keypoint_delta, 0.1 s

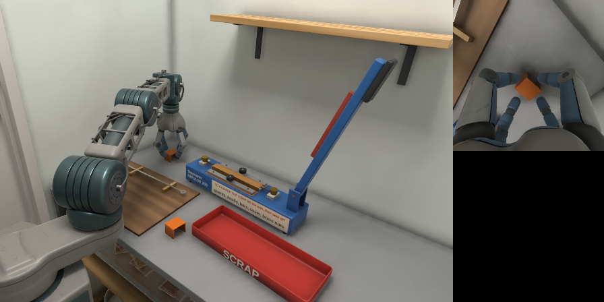R -181 544 1092, 0 100 0, 67 0 74, 55, tips 0 -37 157, 37 0 157, 0 37 157, -37 0 157. Base. Camera 587, 3 44 90, 100 -6 0

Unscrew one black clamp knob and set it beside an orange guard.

R508474491492500501509500497t500500500i500500500m500500500r500500500
